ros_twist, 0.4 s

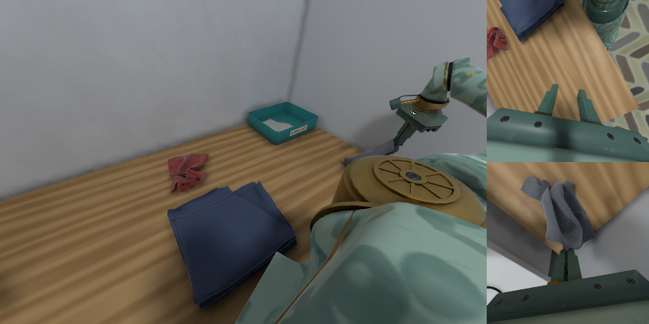R 29 -780 935, -1 -12 -99, 64 -76 9, 3. L 479 213 1033, -8 -33 -94, -43 86 -27, 37. Base. Head -52 42. Camera 171 -66 1259, 46 -59 -67, -79 -61 0

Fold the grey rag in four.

right_twist: {linear: {x: 0.048, y: 0.039, z: 0.148}, angular: {x: -0.19, y: -0.01, z: -0.06}}
right_gripper: {position: 0.003}
left_twist: {linear: {x: 0.000, y: 0.000, z: 0.000}, angular: {x: 0.00, y: 0.00, z: 0.00}}
left_gripper: {position: 0.037}
cmd_vel: {linear: {x: 0.000, y: 0.000}, angular: {z: 0.000}}
head: {pan: 0.00, tilt: 0.00}
